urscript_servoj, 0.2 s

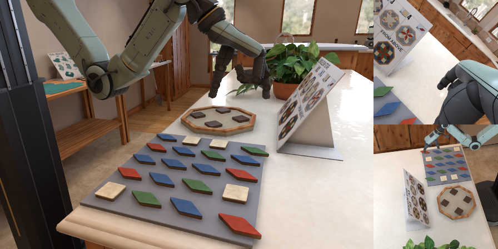R joints 17 33 102 12 -100 -14, 699 -127 1155, 0 0 -100, 100 5 0, 76, tips 20 -10 148, 19 117 150, 8 53 89, -13 48 80. Torso joints 772. Base. Camera 692 -722 1297, -20 91 -36, 98 20 -3
servoj([0.2995, 0.5791, 1.7886, 0.2111, -1.7484, -0.2476])
rq_move(87)
set_thumb([0.020, -0.010, 0.148])
set_index([0.019, 0.117, 0.150])
set_middle([0.008, 0.053, 0.089])
set_ring([-0.013, 0.048, 0.080])
set_torso([0.772])
set_base([0.000, 0.000, 0.0000])

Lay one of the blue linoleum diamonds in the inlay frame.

servoj([0.3706, 0.5396, 1.7648, 0.3049, -1.7180, -0.3823])
rq_move(120)
set_thumb([0.020, 0.001, 0.148])
set_index([0.019, 0.105, 0.150])
set_middle([0.008, 0.053, 0.090])
set_ring([-0.014, 0.048, 0.080])
set_base([0.000, 0.000, 0.0002])
